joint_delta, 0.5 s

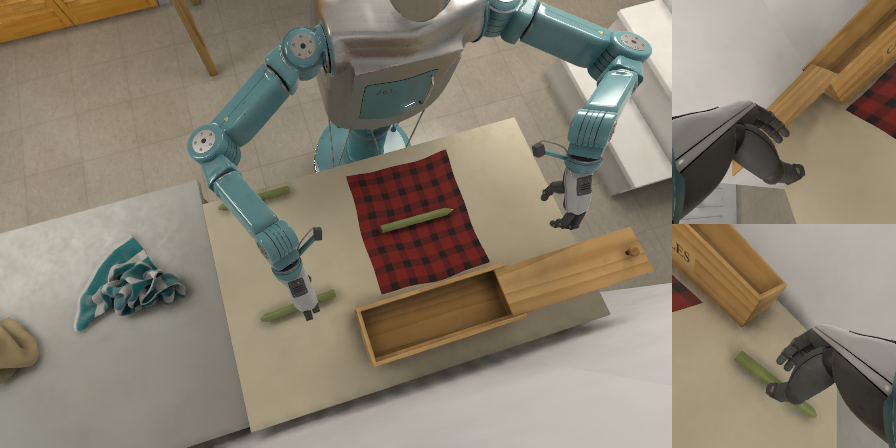R joints 83 61 -61 91 67 -67 24, 624 -377 902, -1 1 -100, 100 6 0, 32, tips 15 23 124, 21 70 126, 4 70 126. L joints 101 51 -72 107 63 -84 53, 590 236 975, 0 0 -100, -100 1 0, 49, tips 15 -15 124, 21 -79 125, 4 -79 125. Torso joints 197. Base. Camera 712 -326 1812, -26 7 -96, 27 96 0

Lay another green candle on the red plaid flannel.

R506497511419532518414499t500500500i500500500m500500500 L500500500500500499500500t500500500i500500500m500500500 B500500500
